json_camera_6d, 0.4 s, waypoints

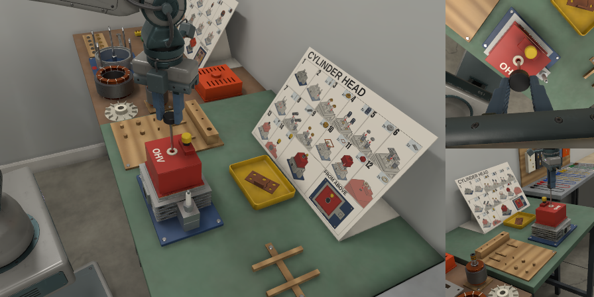R -107 -67 681, -4 75 66, 95 23 -21, 28. Base. Camera 1454, 5 -75 -66
{"arm": {"position": [-0.107, -0.067, 0.681], "rotation": [0.310, -0.615, 0.725, 0.950, 0.232, -0.209], "gripper": 0.028}, "base": [0.000, 0.000, 0.000]}

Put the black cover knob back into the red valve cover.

{"arm": {"position": [-0.109, -0.061, 0.687], "rotation": [0.310, -0.613, 0.727, 0.950, 0.228, -0.212], "gripper": 0.015}, "base": [0.000, 0.000, 0.000]}
